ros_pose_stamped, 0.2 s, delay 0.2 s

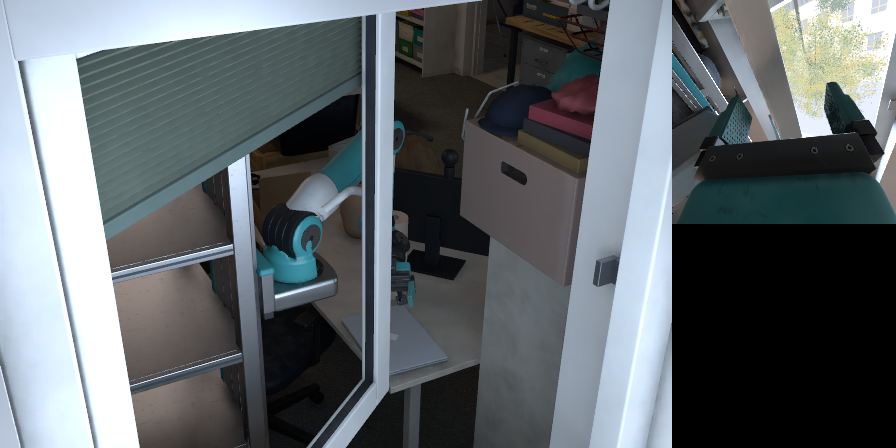R 430 -193 1150, -53 -82 -22, 82 -56 9, 91. Camera -396 -1608 2189, 39 80 -46, 90 -45 -2
pose: {position: {x: 0.4302, y: -0.1928, z: 1.1497}, orientation: {x: 0.704, y: 0.342, z: -0.534, w: 0.321}}
gripper: {position: 0.0913}

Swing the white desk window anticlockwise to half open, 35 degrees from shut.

pose: {position: {x: 0.4542, y: -0.1672, z: 1.1493}, orientation: {x: 0.703, y: 0.341, z: -0.534, w: 0.321}}
